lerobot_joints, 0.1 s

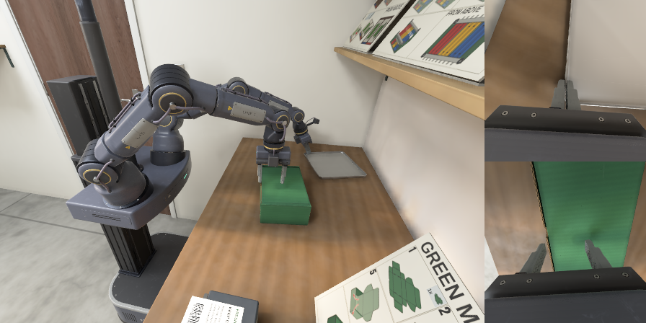R joints -18 53 9 69 -28 70 -61, 558 -21 936, 0 0 -100, 99 12 0, 68. L joints 9 64 -25 45 6 41 -6, 720 422 840, 40 12 -91, 28 -96 0, 3. Torso joints 499. Base. Camera 593 -679 1381, -18 85 -50, 98 21 0
{"right_j1.pos": -17.6, "right_j2.pos": 53.1, "right_j3.pos": 9.5, "right_j4.pos": 68.6, "right_j5.pos": -27.8, "right_j6.pos": 69.5, "right_j7.pos": -60.9, "right_grip.pos": 62, "left_j1.pos": 8.9, "left_j2.pos": 64.1, "left_j3.pos": -24.9, "left_j4.pos": 45.5, "left_j5.pos": 6.4, "left_j6.pos": 40.9, "left_j7.pos": -5.5, "left_grip.pos": 2, "t1.pos": 499.3, "forward.pos": 0.0, "left.pos": 0.0, "turn_left.pos": 0.0}

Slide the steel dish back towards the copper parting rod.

{"right_j1.pos": -15.0, "right_j2.pos": 53.1, "right_j3.pos": 9.6, "right_j4.pos": 62.2, "right_j5.pos": -27.4, "right_j6.pos": 74.4, "right_j7.pos": -66.1, "right_grip.pos": 62, "left_j1.pos": 8.8, "left_j2.pos": 64.1, "left_j3.pos": -24.9, "left_j4.pos": 45.8, "left_j5.pos": 6.4, "left_j6.pos": 40.5, "left_j7.pos": -5.4, "left_grip.pos": 0, "t1.pos": 499.4, "forward.pos": -0.1, "left.pos": 0.0, "turn_left.pos": 0.0}
